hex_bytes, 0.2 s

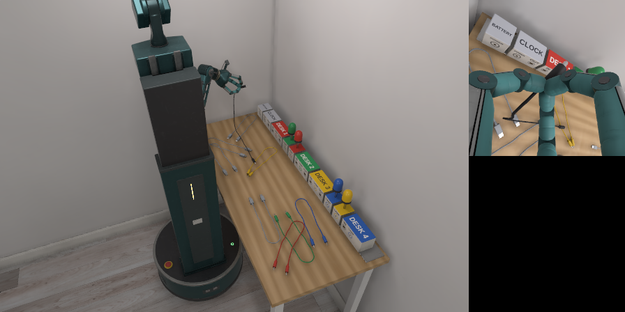R -4 1009 1679, 82 57 7, 24 -23 -94, 0, tips 0 -10 137, 5 3 134, -9 5 138. Base. Camera 1287, -3 67 74, 100 4 0

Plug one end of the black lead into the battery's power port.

64C69F9D98EC7B46AFDC1800800800800800800800800800800800800
